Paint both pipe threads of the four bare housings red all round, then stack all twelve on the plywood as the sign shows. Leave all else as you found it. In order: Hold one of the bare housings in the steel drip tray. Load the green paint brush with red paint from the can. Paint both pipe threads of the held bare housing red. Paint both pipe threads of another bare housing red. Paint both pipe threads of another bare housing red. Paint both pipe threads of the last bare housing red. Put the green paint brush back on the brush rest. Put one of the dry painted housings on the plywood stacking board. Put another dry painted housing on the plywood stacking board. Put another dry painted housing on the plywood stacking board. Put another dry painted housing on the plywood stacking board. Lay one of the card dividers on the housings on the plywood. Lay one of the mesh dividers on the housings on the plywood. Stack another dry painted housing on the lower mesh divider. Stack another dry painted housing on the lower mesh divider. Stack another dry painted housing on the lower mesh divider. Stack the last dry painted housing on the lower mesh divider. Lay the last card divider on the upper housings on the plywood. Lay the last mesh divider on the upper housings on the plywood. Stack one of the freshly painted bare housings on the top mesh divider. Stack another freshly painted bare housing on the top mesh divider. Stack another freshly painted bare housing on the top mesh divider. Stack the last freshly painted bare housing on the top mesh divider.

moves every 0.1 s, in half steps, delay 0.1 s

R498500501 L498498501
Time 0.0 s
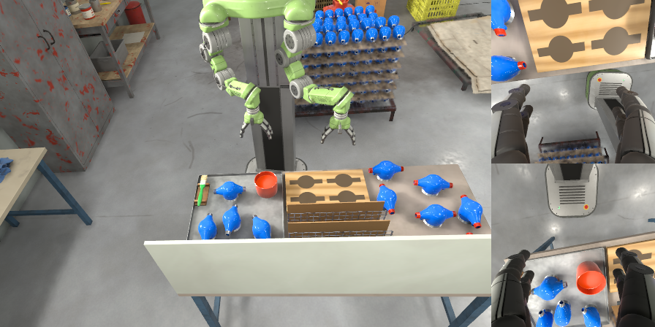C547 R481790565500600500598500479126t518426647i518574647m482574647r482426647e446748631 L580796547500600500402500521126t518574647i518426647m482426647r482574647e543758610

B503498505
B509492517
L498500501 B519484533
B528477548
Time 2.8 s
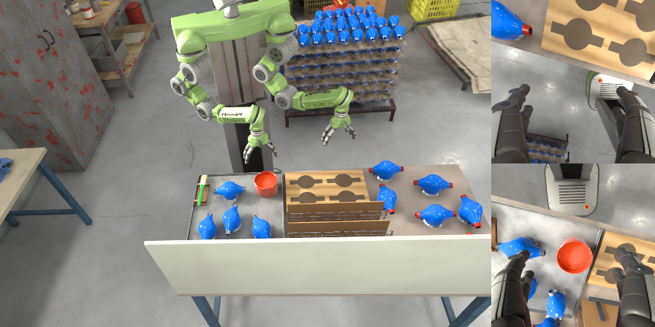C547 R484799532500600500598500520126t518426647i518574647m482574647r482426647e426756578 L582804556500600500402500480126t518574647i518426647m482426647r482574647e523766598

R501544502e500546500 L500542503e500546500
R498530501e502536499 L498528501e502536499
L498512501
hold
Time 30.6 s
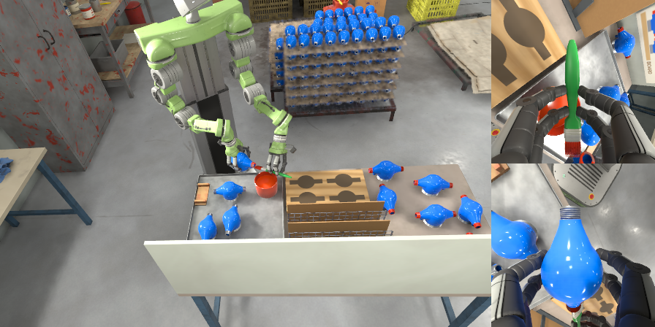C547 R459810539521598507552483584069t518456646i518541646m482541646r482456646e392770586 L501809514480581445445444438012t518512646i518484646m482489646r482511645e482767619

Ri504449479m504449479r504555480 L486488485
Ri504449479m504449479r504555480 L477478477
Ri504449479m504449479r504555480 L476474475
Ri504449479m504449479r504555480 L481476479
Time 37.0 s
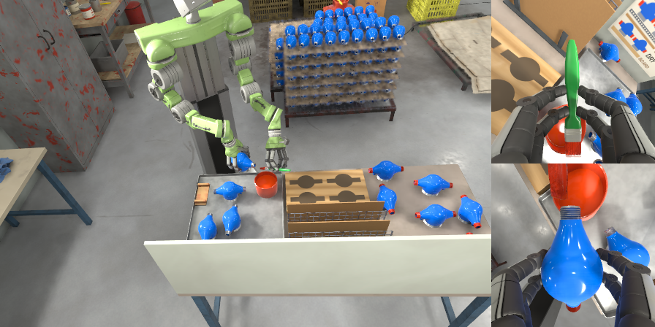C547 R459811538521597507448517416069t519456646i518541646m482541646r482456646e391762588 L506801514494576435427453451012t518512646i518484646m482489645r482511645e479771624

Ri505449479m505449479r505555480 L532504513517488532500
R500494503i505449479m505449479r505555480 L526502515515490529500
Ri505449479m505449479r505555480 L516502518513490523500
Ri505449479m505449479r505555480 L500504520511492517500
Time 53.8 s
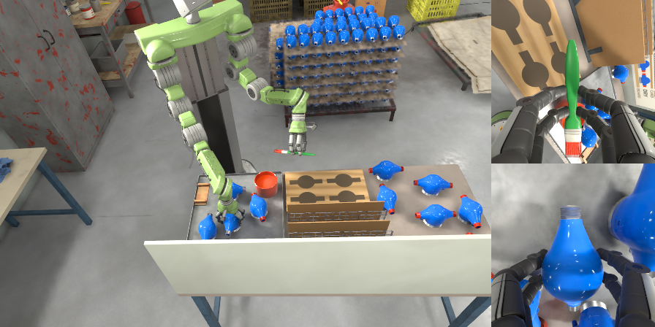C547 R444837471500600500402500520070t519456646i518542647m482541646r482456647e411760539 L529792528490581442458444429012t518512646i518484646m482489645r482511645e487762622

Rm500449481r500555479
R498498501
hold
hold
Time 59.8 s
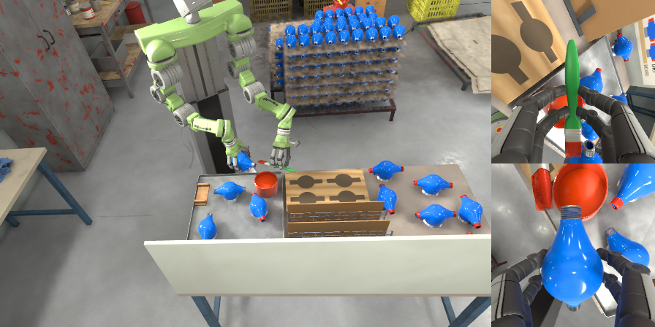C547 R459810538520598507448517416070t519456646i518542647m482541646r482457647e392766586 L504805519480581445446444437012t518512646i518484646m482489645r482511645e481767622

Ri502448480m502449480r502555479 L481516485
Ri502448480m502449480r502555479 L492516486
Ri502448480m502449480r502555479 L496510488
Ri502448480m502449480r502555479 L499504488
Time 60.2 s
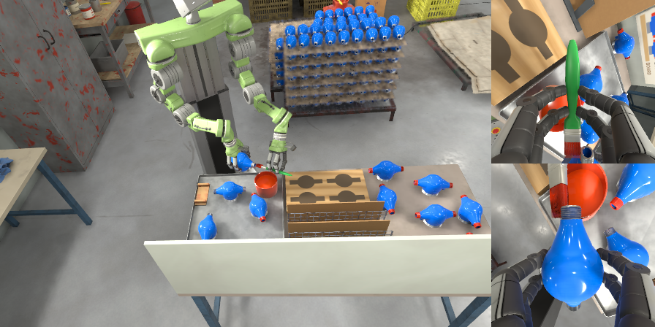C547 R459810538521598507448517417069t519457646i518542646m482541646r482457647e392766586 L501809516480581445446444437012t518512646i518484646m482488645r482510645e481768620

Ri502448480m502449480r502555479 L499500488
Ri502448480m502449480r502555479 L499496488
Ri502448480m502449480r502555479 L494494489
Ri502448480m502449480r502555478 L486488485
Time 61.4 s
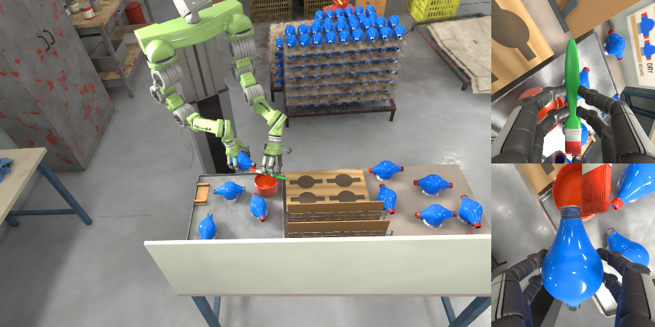C547 R459810538521598507448517416069t519456646i518542646m482541646r482457647e392766586 L495802508481581445446444437012t518512646i518484646m482489645r482511645e481765614

Ri502448480m502449480r502555479 L502478516
Ri502448480m502449480r502555479 L505480516
Ri502448480m502449480r502555479 L508484511
Ri502448480m502449480r502555479 L509490508
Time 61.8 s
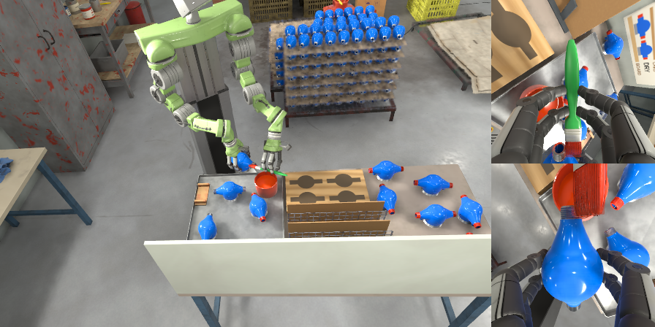C547 R459810538520598507448517416069t519456646i518542647m482541646r482457647e392766586 L496798510480581444446444437012t518512646i518484646m482489645r482511645e481764616

Ri502448480m502449480r502555479 L512494509
Ri502448480m502449480r502555479 L512498509
Ri502448480m502449480r502555479 L510502513
Ri502448480m502449480r502555479 L512508519
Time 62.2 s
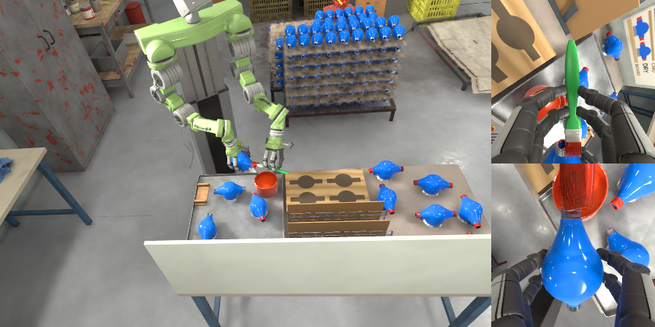C547 R459810538520598507448517416069t519457646i518542647m482541646r482457647e392766586 L498798512480581445447444437012t518512646i518484646m482489645r482511645e482764616

R500494503499500498500i502448480m502449480r502555479 L518518527
Ri502448480m502449480r502555479 L519522528
Ri502448480m502449480r502555479 L517520525
R498494501i502448480m502449480r502555479 L512516519
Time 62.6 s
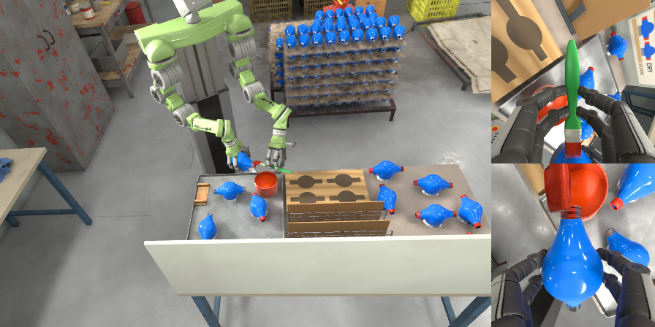C547 R459810538521598507448517416069t519457646i518542647m482541646r482457647e392766586 L502801516480581445446444437012t518512646i518484646m482489645r482511645e481765620

Ri502448480m502449480r502555479 L501516512
Ri502448480m502449480r502555479 L495514506
Ri502448480m502449480r502555479 L494514502
Ri502448480m502449480r502555479 L493516498
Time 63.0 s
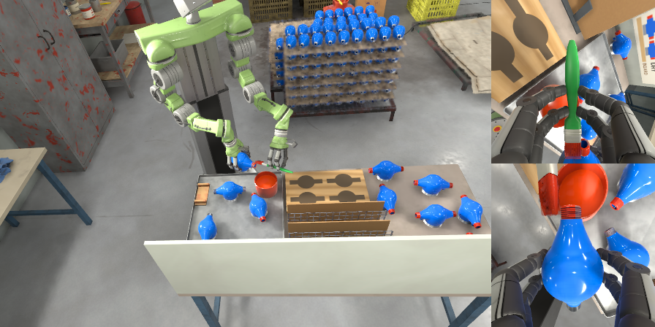C547 R459810538521598507448517416069t519457646i518542647m482541646r482457647e392766586 L502805518480581445446444437012t518512646i518484646m482489645r482510645e481767621

Ri502448480m502449480r502555479 L491520492
Ri502448480m502449480r502555479 L492516486
Ri502448480m502449480r502555479 L495510486
Ri502448480m502449480r502555479 L499502488
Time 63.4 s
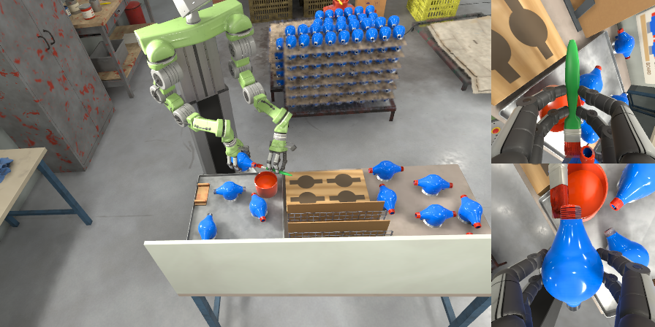C547 R459810538521598507448517416069t519457646i518542646m482541646r482457647e392766587 L501809516480581445446444437012t518512646i518484646m482488646r482510645e481768620

Ri502448480m502449480r502555479 L500500487
Ri502448480m502449480r502555479 L499498488
Ri502448480m502449480r502555479 L494494489
Ri503448480m503449480r502555479 L486486485
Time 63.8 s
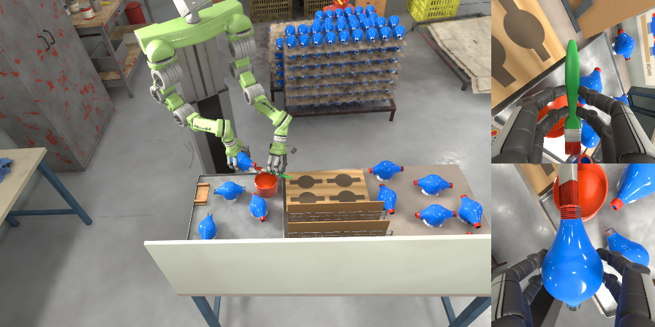C547 R459810538521598507448517416069t519457646i518542646m482541646r482457647e392766587 L501809513480581445446444437012t518512646i518484646m482489646r482510645e482767618

Ri503448480m503449480r503555479 L479478479
Ri503448480m503449480r503555479 L476474475
Ri503448480m503449480r503555479 L481476479
Ri503448480m503449480r503555479 L483480488
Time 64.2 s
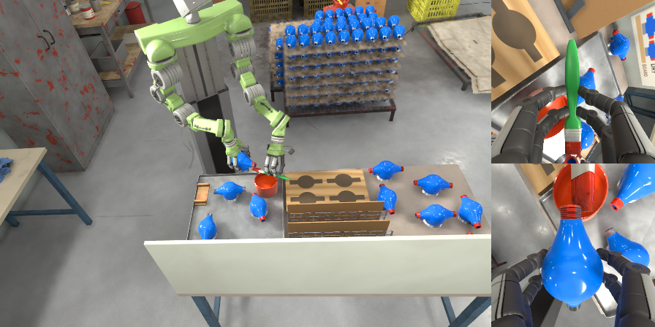C547 R459810538521598507448517416069t519457646i518542646m482541646r482457647e392766587 L497805508480581445446444437012t518512646i518484646m482489645r482511645e482765614

Ri503448480m503449480r503555479 L486484498
Ri503448480m503449480r503555479 L490486507
Ri503448480m503449480r503555479 L493484510
Ri503448480m503449480r503555479 L496480511
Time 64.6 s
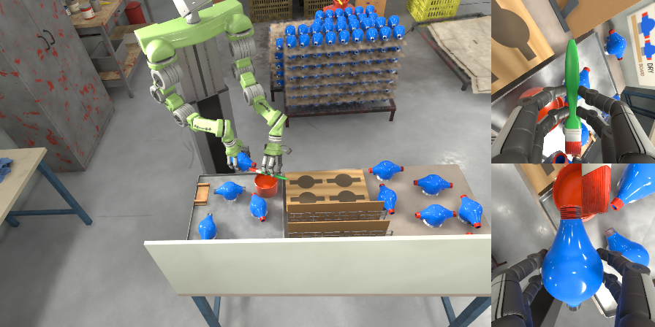C547 R459810538521598507448517416069t519456646i518542646m482541646r482457647e392766587 L495802508481581445446444437012t518512646i518484646m482489646r482511645e481765614

Ri503448480m503449480r503555479 L501478514
Ri503448480m503449480r503555479 L505480516
Ri503448480m503449480r503555479 L510484513
Ri503448480m503449480r503555479 L510492510
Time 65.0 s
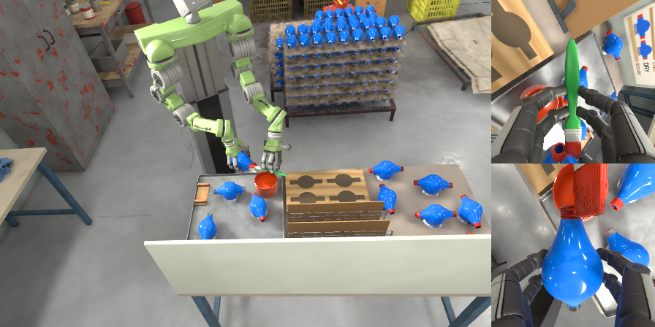C547 R459810538521598507448517416069t519456646i518542647m482541646r482457647e392766587 L496798510480581445446444437012t518512646i518484646m482489645r482511645e481764616

Rt499535491i503448480m503449480r503555479 L512494509
Ri503448480m503449480r503555479 L512498509
Ri503448480m503449480r503555479 L510500510
Ri503448480m503449480r503555479 L512508519
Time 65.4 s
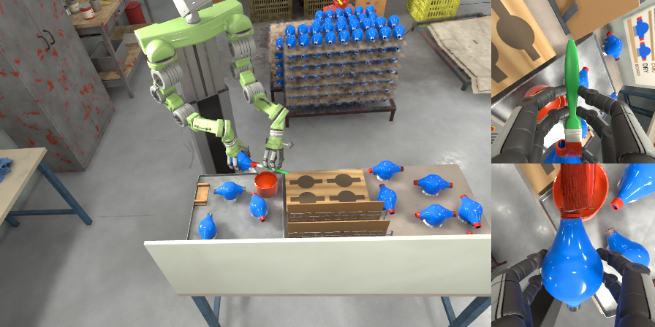C547 R459810538521598507448517416070t519456646i518542647m482541646r482457647e392766586 L498797512480581445447444437012t518512646i518484646m482489645r482511645e482763616

Ri503448480m503449480r503555479 L518518527
Ri503448480m503449480r503555479 L520522530
Ri503448480m503449480r503555479 L517522525
Ri503448480m503449480r503555479 L509518518
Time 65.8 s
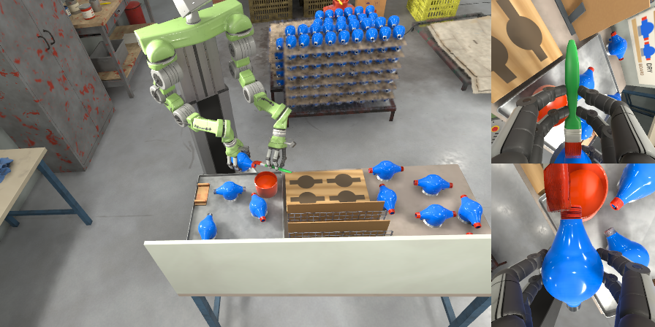C547 R459810538521598507448517416070t519457646i518542647m482541646r482457647e392766586 L502802517480581445446444437012t518512646i518484646m482489645r482511645e481765620

Ri503448480m503449480r503555479 L501514512
Ri503448480m503449480r503555479 L496512505
Ri503448480m503449480r503555479 L494514502
Ri503448480m503449480r503555479 L509508506
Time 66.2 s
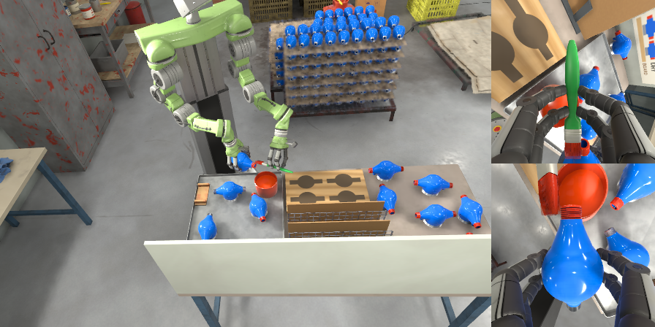C547 R459810538520598507448517417069t519457646i518542647m482542646r482457647e392766586 L502805518480581445446444437012t518512646i518484646m482489645r482510645e481766621

Ri503448480m503449480r503554479 L536496511
Ri503448480m503449480r503555479 L544488512
Ri503448480m503449480r503555479 L526490508
Ri503448480m503449480r503555479
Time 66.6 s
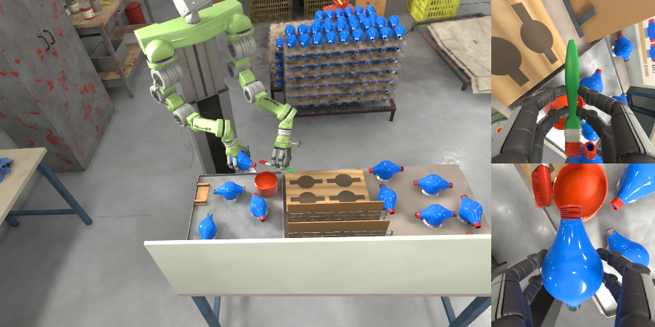C547 R459810538521598507448517416070t519456646i518542646m482541646r482457647e392766586 L509804520480581445446444437012t518512646i518484646m482489645r482510645e483765621

Ri503448480m503449480r503555479
Ri503448480m503449480r503555479
Ri503448480m503449480r503555479
Ri503448480m503449480r503555479
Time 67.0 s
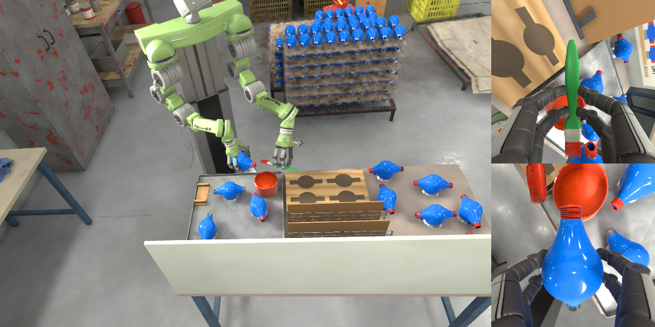C547 R459810538521598507448517416070t519456646i518542646m482541646r482457647e392766587 L509804520480581445446444437012t518512646i518484646m482489645r482510645e483765621

Ri503448480m503449480r503555479
R495496504500502500500i503448480m503449480r503555479 L500498500499500498500
R489496508503506500500i503448480m503449480r503555479 L506494495
R478494514503514500500i503448480m503449480r503555479 L507490490498502494500
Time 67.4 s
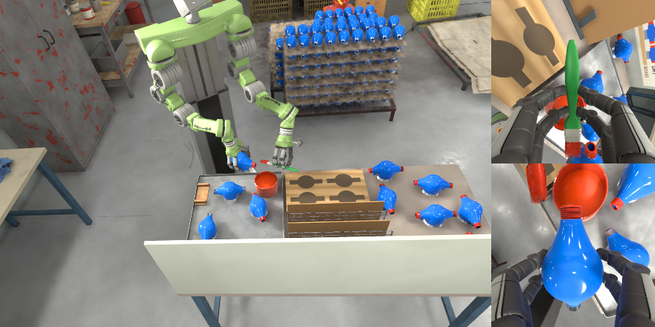C547 R458810539521598507446518417069t519456646i518542646m482541646r482457647e391766587 L510804519481581444446444437012t518512646i518484646m482489645r482510645e483765620

R469494521504522502500i503448480m503449480r503555479 L500490487493506488500
R464496525504524502500i503448480m503449480r503555479 L487490490490508480500
R469496521506520501500i503448480m503449480r503555479 L477494490486510475500
R476496515506526501500i503448480m503449480r503555479 L470492487484512472500
